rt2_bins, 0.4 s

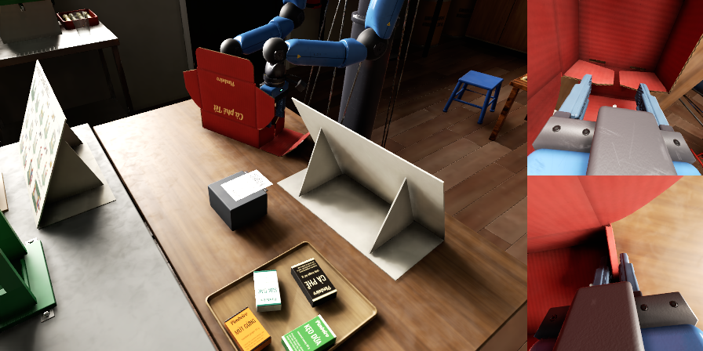R 545 -136 49, 52 14 -84, 35 -94 6, 16. L 434 90 84, 1 0 -100, -94 -34 -1, 70. Base. Camera 1073 911 676, -46 -63 -63, -81 59 0

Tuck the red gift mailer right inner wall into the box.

0 128 128 124 126 127 129 232 128 128 128 128 128 128 64 128 128 128
